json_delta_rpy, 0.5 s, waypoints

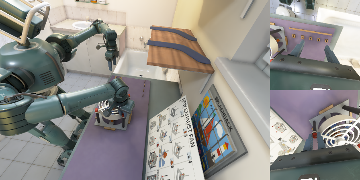R 540 -127 142, 6 18 -98, -97 25 -1, 15. L 383 231 189, 1 1 -100, 6 100 1, 70. Base. Camera 622 -532 675, -6 75 -66, 99 15 7

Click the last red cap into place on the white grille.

{"right": {"position": {"x": 0.1, "y": 0.0, "z": -1.6}, "rotation": {"roll": -0.6, "pitch": 1.0, "yaw": 0.1}, "grip": 0.00}, "left": {"position": {"x": 2.4, "y": -0.2, "z": -0.5}, "rotation": {"roll": 0.0, "pitch": 0.2, "yaw": 0.0}}, "base": {"forward": 0.1, "left": 0.0, "turn_left": 0.0}}
